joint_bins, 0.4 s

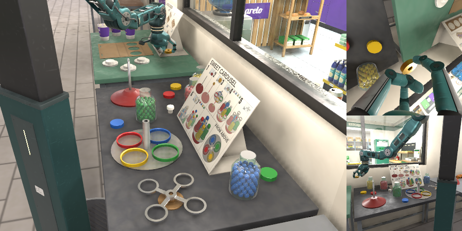R joints 1 37 58 0 -96 -6, 665 2 189, 63 6 -78, 77 7 63, 46, tips 0 29 107, 27 16 156, -28 16 156. Torso joints 823. Base. Camera -659 -889 706, 74 47 -49, 54 -84 1

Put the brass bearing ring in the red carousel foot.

136 123 145 127 116 61 53 128 128 128 128 128 128 128 128 128 128 128 128 128
